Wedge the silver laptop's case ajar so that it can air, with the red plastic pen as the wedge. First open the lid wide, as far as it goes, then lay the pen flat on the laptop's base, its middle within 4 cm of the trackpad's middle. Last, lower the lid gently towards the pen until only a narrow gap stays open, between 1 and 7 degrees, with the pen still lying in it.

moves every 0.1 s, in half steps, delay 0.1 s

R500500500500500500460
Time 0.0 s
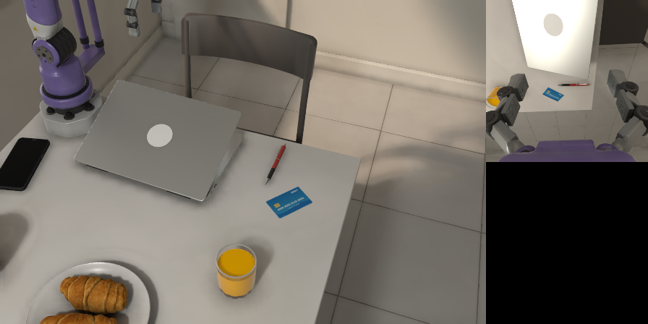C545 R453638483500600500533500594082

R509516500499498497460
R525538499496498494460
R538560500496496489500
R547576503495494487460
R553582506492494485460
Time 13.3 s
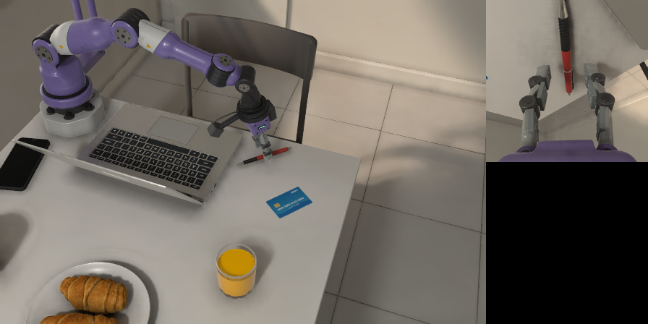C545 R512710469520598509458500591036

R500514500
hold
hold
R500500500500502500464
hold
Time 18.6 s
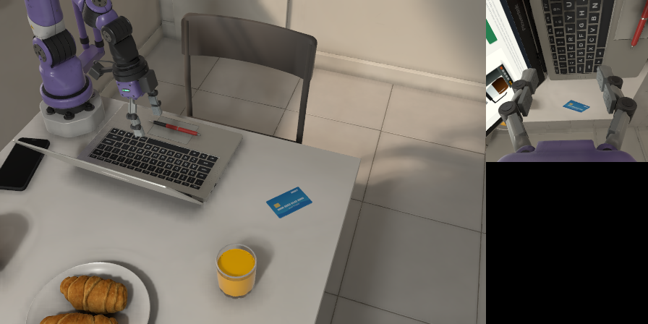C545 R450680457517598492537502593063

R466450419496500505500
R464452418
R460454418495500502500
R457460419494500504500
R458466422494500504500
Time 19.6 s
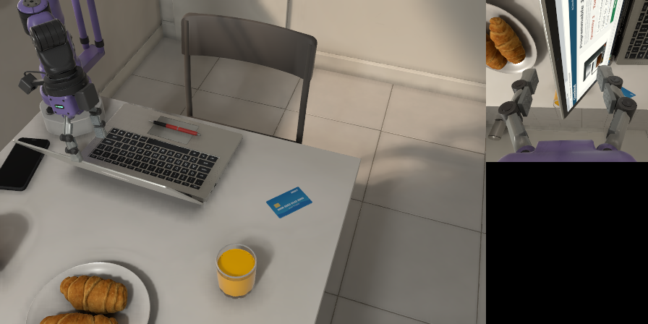C545 R432663422513598486537508593063

hold
R501518498
R499538497
R499544497
R499540497
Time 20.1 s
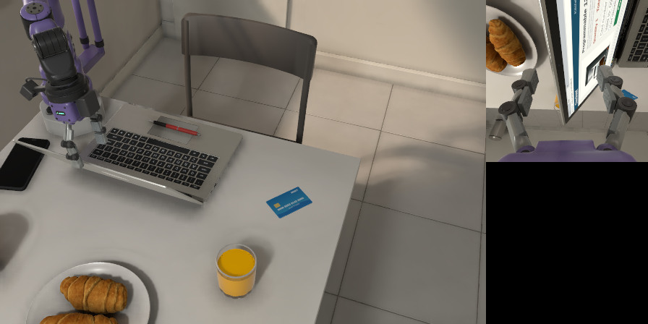C545 R432668421513598486537509593063

R499536497
R498528499
R498514499
hold
R500500500
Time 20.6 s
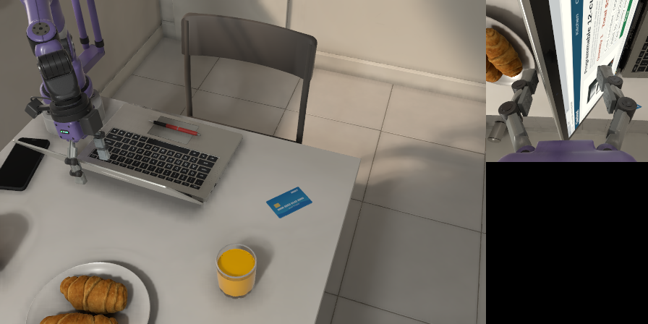C545 R432676421513598486537509593063

R500500500500500500460
R500500500500500500460
R500500500500500500460
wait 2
R500500500500500500460
R500500500500500500460
R500504500499500502490
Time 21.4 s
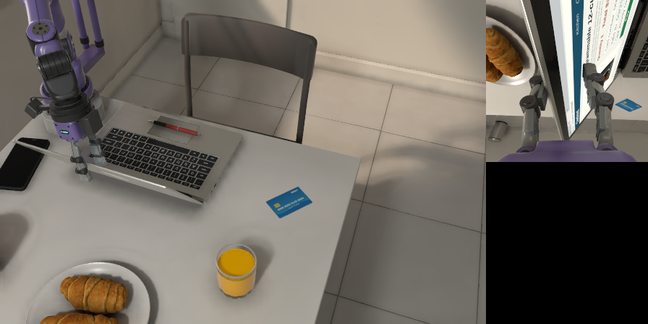C545 R432675421513598487537508593032

R500504500495500502490
R504504506487500505490
R507500517478500509500
R515492534467500513500
R519484547461498517500
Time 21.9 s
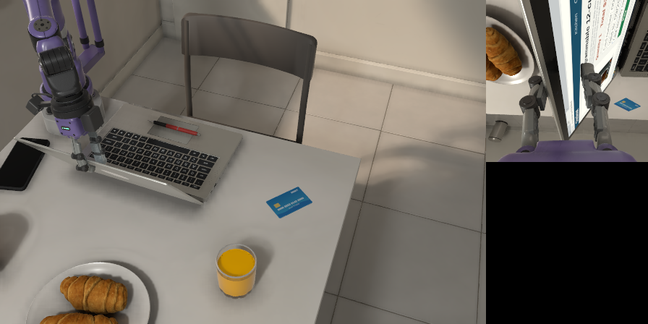C545 R433673423511597480537514592030

R525482559464498516500
R529484565467498513500
R529488569472498513500
R530496570472498513490
R530502570472498511490
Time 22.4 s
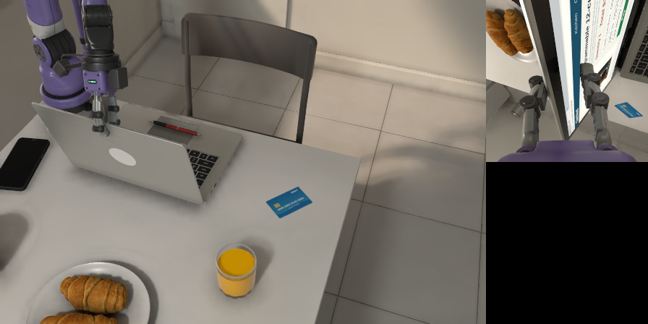C545 R439666440499588452533546583027

R530508572472498511490
R530516570471500510490
R529522569472500511540
R527530569483498507540
R526538566495498502540
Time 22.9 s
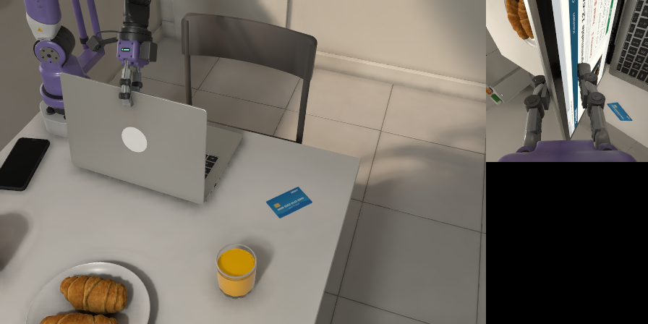C545 R447667459491572431527568568021

R528542567506498496540
R530540572515498492540
R530538577520498492519
R529540578522496491500
R530546577522496491500
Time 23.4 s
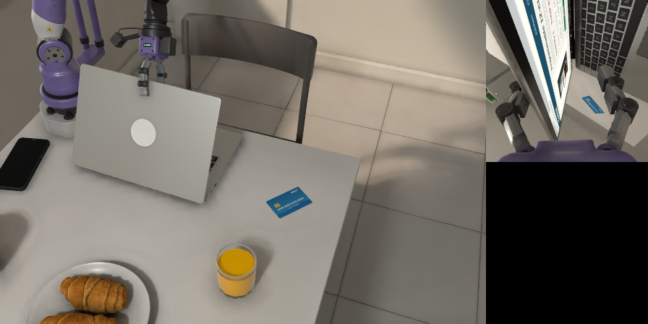C545 R453676476495577437529562573065

R530552572524498492500
R528556567527500491500
R524562561527500491500
R519568552526498493500
R517572544525498494500
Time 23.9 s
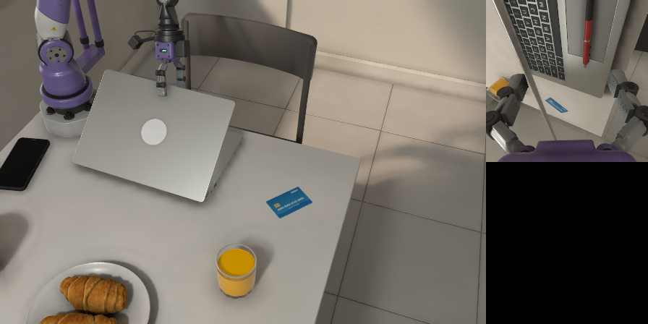C545 R461693496503590456533541585082

R513564533522500495500
R507552521518500495500
R505540513513498495500
R503532508511500496500
R502524505510500498500
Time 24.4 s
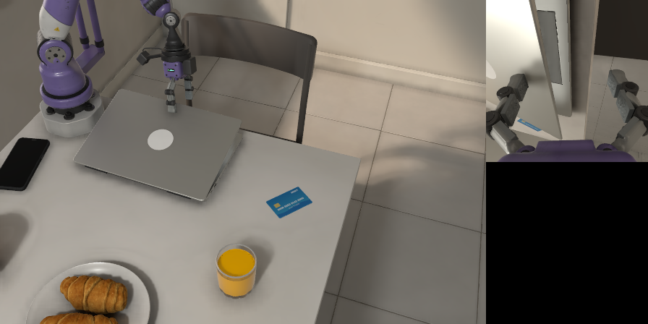C545 R464707503506595470534526590082

R502518505510500498500
R501512503
hold
hold
hold
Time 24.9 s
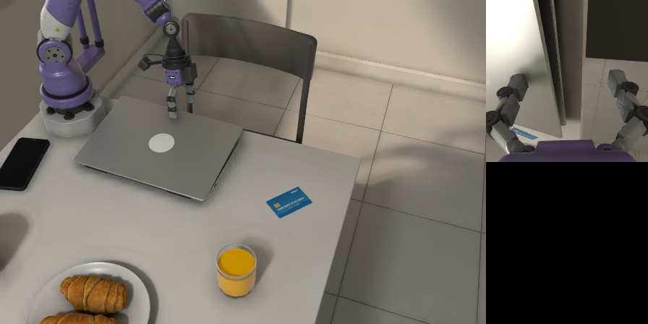C545 R464710504507596475534522591082

R500480500
R500456500
R501430498
R501410498
R501404498
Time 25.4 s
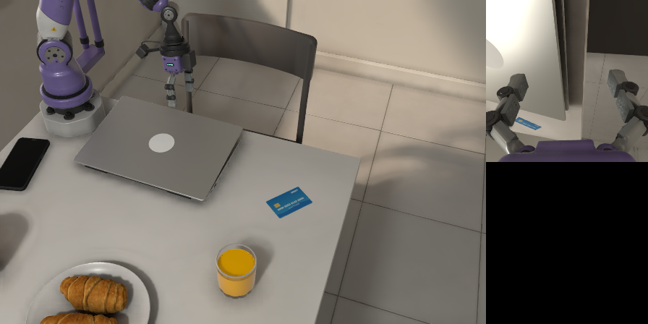C545 R464696504508597475534521592082

R499412497
R499434497
R500458500
R500480500
hold
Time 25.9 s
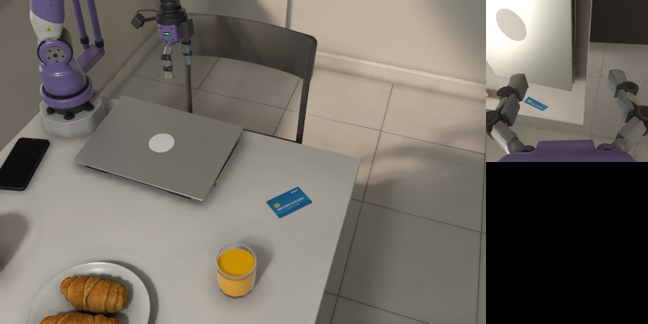C545 R464681504508597475534521592082

hold
hold
hold
hold
hold
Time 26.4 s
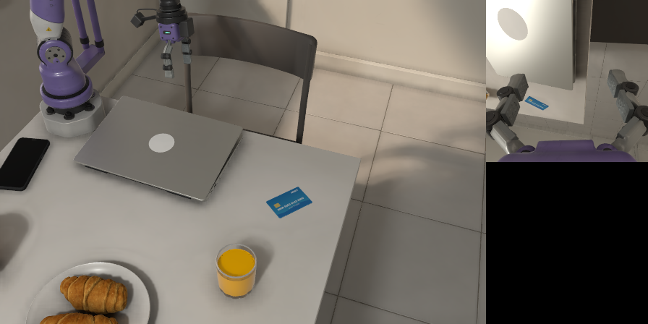C545 R464680504507597475534521592082

hold
hold
hold
hold
hold
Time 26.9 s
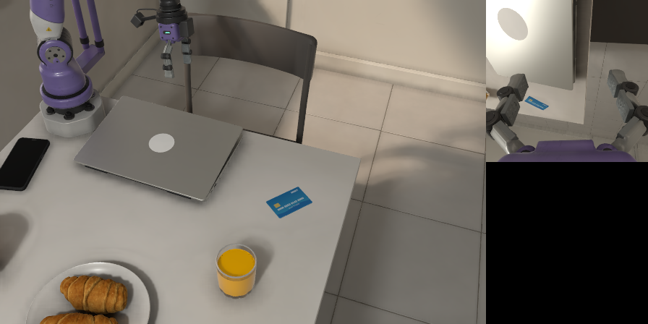C545 R464680504507597475534521592082

done
